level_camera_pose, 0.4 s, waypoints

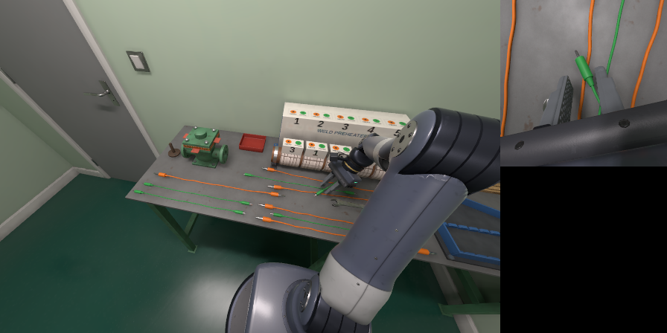R 307 560 387, -40 91 -9, -22 -1 97, 29. Base. Head 12 48. Camera 1453, 0 74 67, 100 0 0
R577640347460591491478499597029 B500500500 E500500

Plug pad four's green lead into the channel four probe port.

R573647346464593490474500597029
